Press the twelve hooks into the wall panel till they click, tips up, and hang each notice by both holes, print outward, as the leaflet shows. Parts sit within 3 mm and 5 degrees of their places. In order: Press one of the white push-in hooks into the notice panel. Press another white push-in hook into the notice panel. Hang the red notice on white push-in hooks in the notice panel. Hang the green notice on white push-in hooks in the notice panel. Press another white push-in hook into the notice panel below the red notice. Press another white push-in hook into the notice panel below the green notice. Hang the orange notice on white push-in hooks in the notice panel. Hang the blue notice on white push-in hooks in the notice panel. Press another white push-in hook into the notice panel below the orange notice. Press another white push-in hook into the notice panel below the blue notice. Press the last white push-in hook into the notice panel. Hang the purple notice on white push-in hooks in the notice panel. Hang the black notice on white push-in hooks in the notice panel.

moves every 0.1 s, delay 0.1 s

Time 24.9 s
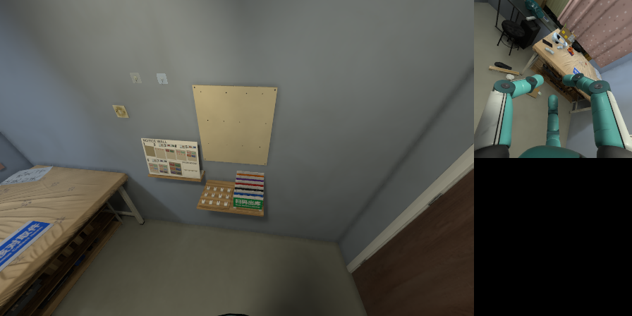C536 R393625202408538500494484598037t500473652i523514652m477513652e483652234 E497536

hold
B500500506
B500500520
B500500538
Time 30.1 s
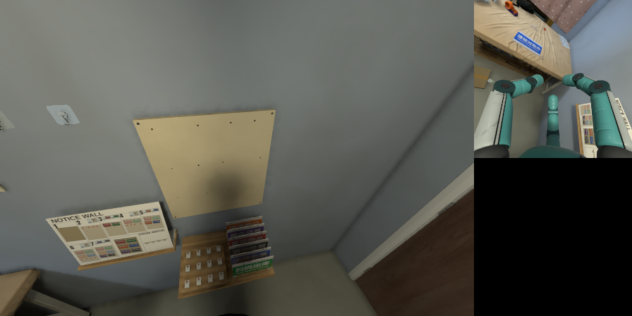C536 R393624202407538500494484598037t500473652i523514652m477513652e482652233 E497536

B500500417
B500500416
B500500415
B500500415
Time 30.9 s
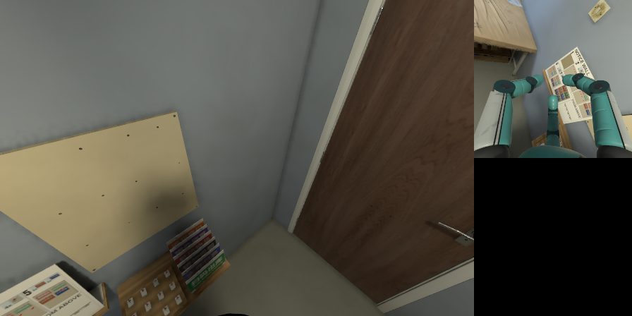C536 R392625202407538500494484598037t500473652i523514652m477513652e482652233 E497536

B500500418
B500500420
B500500423
B500500426
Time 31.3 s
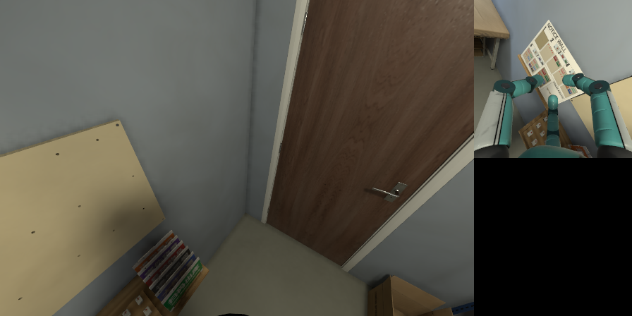C536 R392624202407538500494484598037t500473652i523514652m477513652e482652233 E497536

B500500429
B500500432
B500500436
B500500440
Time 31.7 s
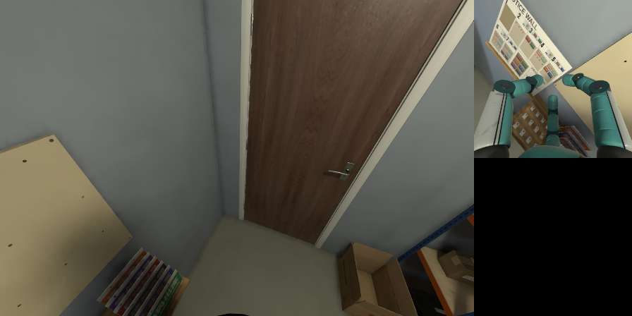C536 R392624202407538500494484598037t500473652i523514652m477513652e482652233 E497536

R500500499 B500500445
B500500449
B500500454
B500500459
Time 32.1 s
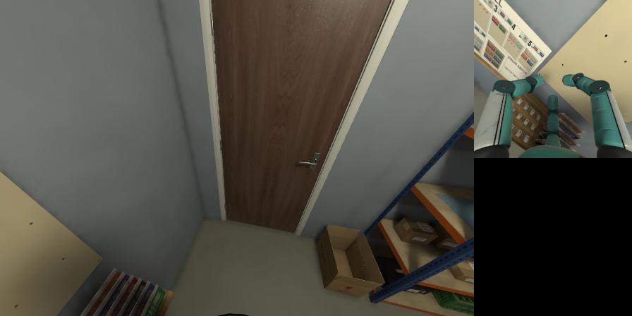C536 R392625202407538500494484598037t500473652i523514652m477513652e483652233 E497536

B500500464
B500500470
B500500475
B500500481
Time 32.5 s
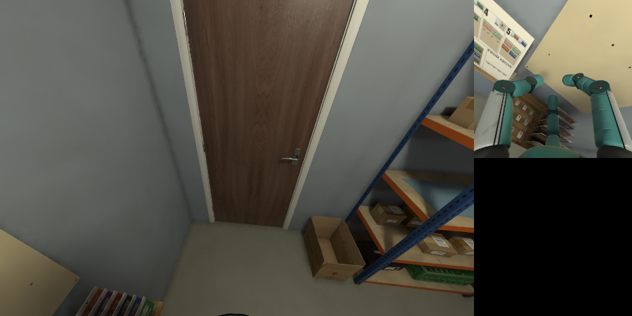C537 R392624202407537500494484598037t500473652i523514652m477513652e483652234 E497536

B500500487
R501500499 B500500492
hold
hold
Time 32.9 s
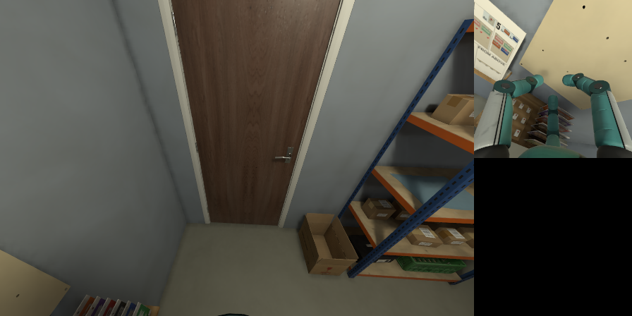C536 R393625202407538500494484598037t500473652i523514652m477513652e483652234 E497536

hold
R500501500
R500504500e500504500
R500509500e499509500
R500514500e499514500
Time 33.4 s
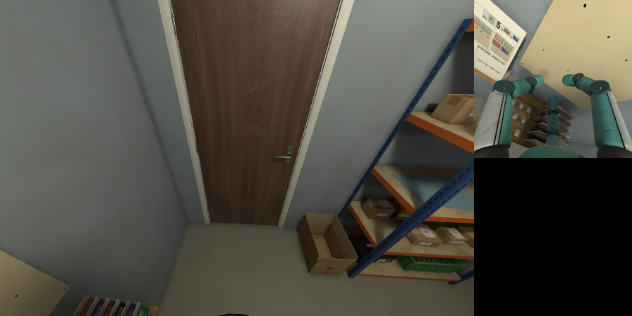C536 R393625202407538500494484598037t500473652i523514652m477513652e483652234 E497536

R500518500e500518500
R500522500e502521501
R500525500e504522501
R500524500e503522501
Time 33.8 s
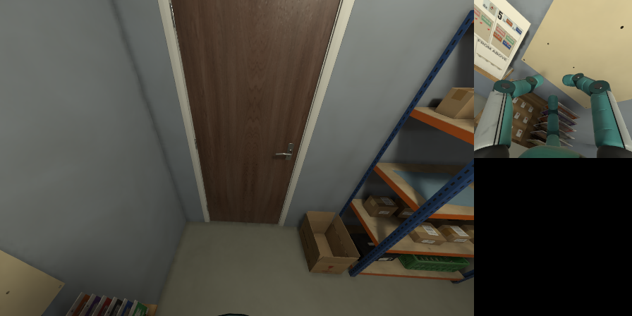C536 R393626202407537500494484598037t500473652i523514652m477513652e484651234 E497536

R500521501e501521500
R500520501e500520500
R500520500e500520500
R500519500e499520500
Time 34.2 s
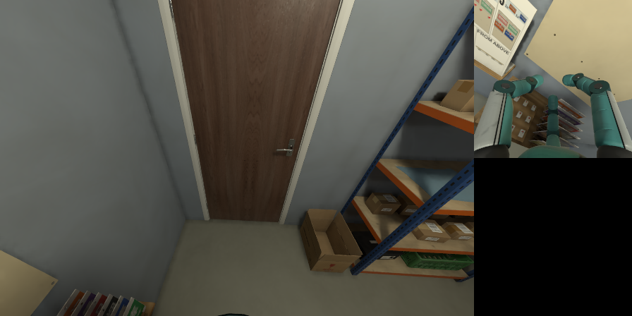C536 R393626202407537500494484598037t500473652i523514652m477513652e484651234 E497536

R500520500e500520500
R500519500e500520500
R501520500e501520500
R501519500e500520500
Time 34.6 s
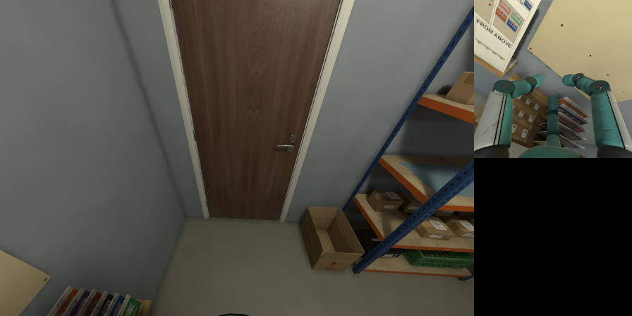C536 R393626202407537500494484598037t500473652i523514652m477513652e484651234 E497536

R500520500e500520500
R500520500e500520500
R500521500e500520500
R500520500e499520500
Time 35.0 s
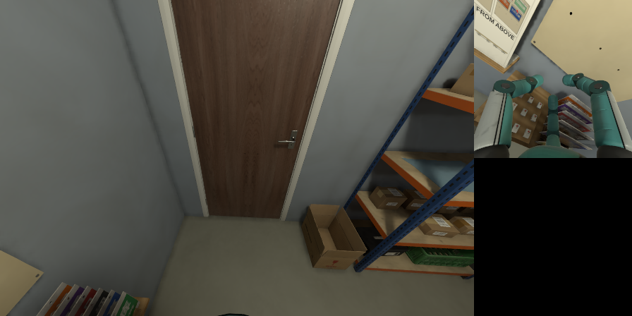C536 R393626202407537500494484598037t500473652i523514652m477513652e485653234 E497536

R500520500e499520500
R500519500e499520500
R500519500e499520500
R500520500e500520500
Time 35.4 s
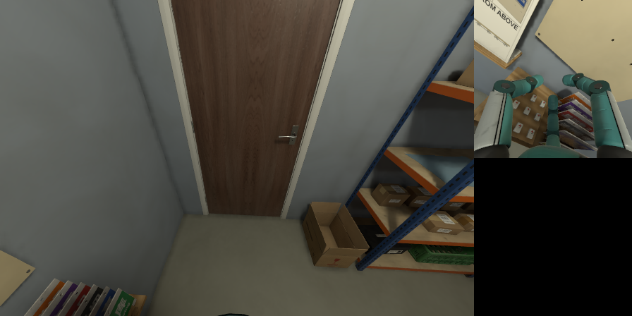C536 R393626202407537500494484598037t500473652i523514652m477513652e484653234 E497536

R500519500e499520499
R500515500e495519498
R500509500e494514498
hold
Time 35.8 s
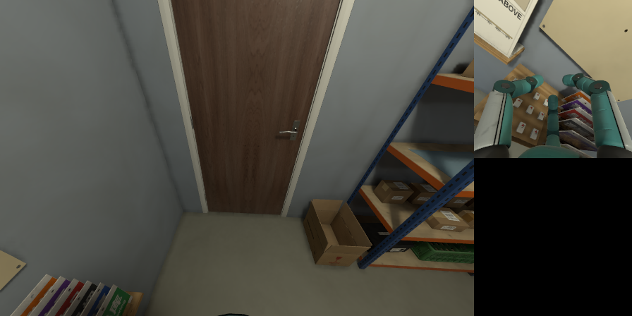C537 R393625202407537500494484598037t500473652i523514652m477513652e484651234 E497536

hold
hold
hold
hold
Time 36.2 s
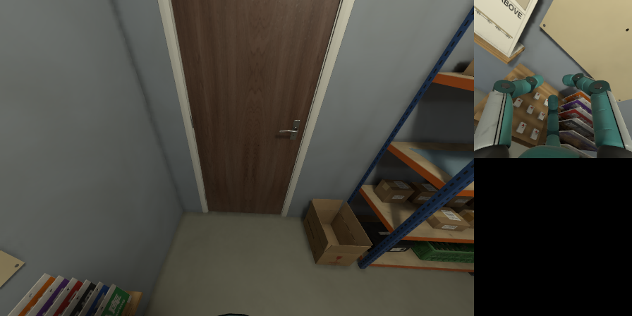C536 R393624202407537500494484598037t500473652i523514652m477513652e483652234 E497536

E505500
E522499
E548498
E579497
E609496
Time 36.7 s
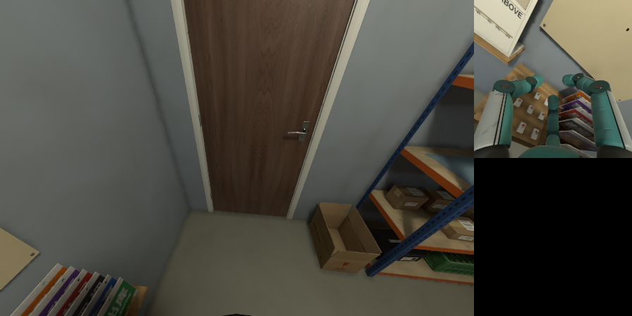C536 R391624211408537508502484599037t500473652i523514652m477513652e483652235 E501536

E633495
E650494
E658494
E658494
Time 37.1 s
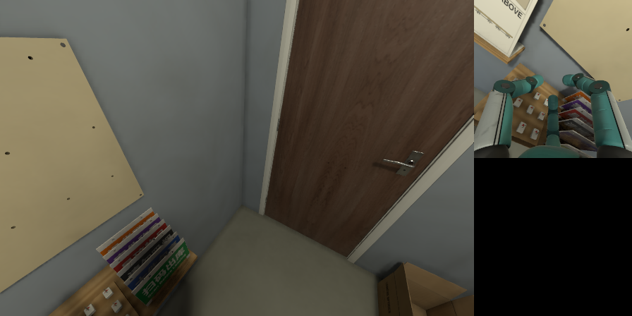C535 R397625270424538553551484584037t500473652i523514652m477513652e489653245 E532535

E650494
E633495
E609496
E579497
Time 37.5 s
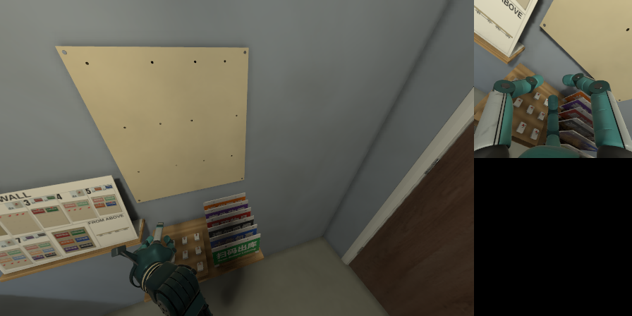C534 R445625327473538589592484535037t500473652i523514652m477513652e502653250 E570534

E547498
hold
hold
hold
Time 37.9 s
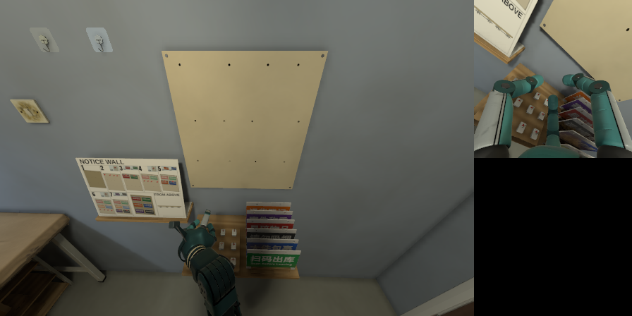C533 R474626339498537593598484508037t500473652i523514652m477513652e508653249 E585533

hold
hold
hold
R499504500497500500500
R498509500494500500500
